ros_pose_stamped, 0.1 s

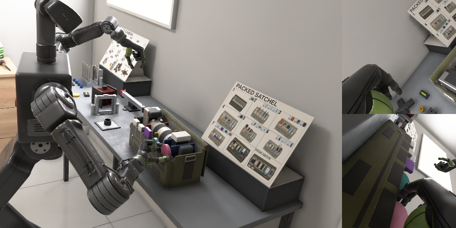R 457 -68 133, 98 20 1, -20 97 11, 55, tips 15 8 125, 24 78 126, 6 78 126, -10 43 55, -22 42 51. L 418 355 362, 17 -4 -99, -97 15 -17, 14, tips 15 -26 124, 15 -68 125, 6 -43 74, -10 -40 66, -22 -39 59. Base. Camera 44 -1255 814, 31 87 -38, 95 -29 12
right_pose: {position: {x: 0.4569, y: -0.0682, z: 0.1334}, orientation: {x: -0.029, y: 0.703, z: 0.110, w: 0.702}}
right_gripper: {position: 0.0548}
right_thumb: {thumb_x: 0.0147, thumb_y: 0.0080, thumb_z: 0.1246}
right_index: {index_x: 0.0238, index_y: 0.0780, index_z: 0.1256}
right_middle: {middle_x: 0.0063, middle_y: 0.0776, middle_z: 0.1258}
right_ring: {ring_x: -0.0100, ring_y: 0.0433, ring_z: 0.0554}
right_little: {little_x: -0.0218, little_y: 0.0415, little_z: 0.0509}
left_pose: {position: {x: 0.4179, y: 0.3554, z: 0.3619}, orientation: {x: -0.649, y: 0.756, z: -0.069, w: 0.052}}
left_gripper: {position: 0.0142}
left_thumb: {thumb_x: 0.0152, thumb_y: -0.0263, thumb_z: 0.1239}
left_index: {index_x: 0.0153, index_y: -0.0675, index_z: 0.1251}
left_middle: {middle_x: 0.0063, middle_y: -0.0434, middle_z: 0.0739}
left_ring: {ring_x: -0.0098, ring_y: -0.0401, ring_z: 0.0659}
left_little: {little_x: -0.0215, little_y: -0.0393, little_z: 0.0592}
base: {forward: 0.0000, left: 0.0000, turn_left: 0.000}

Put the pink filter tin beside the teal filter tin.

right_pose: {position: {x: 0.4570, y: -0.0683, z: 0.1332}, orientation: {x: -0.030, y: 0.703, z: 0.110, w: 0.702}}
right_gripper: {position: 0.0416}
right_thumb: {thumb_x: 0.0147, thumb_y: 0.0084, thumb_z: 0.1246}
right_ring: {ring_x: -0.0102, ring_y: 0.0437, ring_z: 0.0552}
right_little: {little_x: -0.0214, little_y: 0.0415, little_z: 0.0509}
left_pose: {position: {x: 0.4182, y: 0.3554, z: 0.3617}, orientation: {x: -0.649, y: 0.756, z: -0.069, w: 0.052}}
left_thumb: {thumb_x: 0.0152, thumb_y: -0.0270, thumb_z: 0.1239}
left_index: {index_x: 0.0151, index_y: -0.0672, index_z: 0.1250}
left_middle: {middle_x: 0.0062, middle_y: -0.0436, middle_z: 0.0741}
left_ring: {ring_x: -0.0099, ring_y: -0.0408, ring_z: 0.0652}
left_little: {little_x: -0.0214, little_y: -0.0391, little_z: 0.0592}
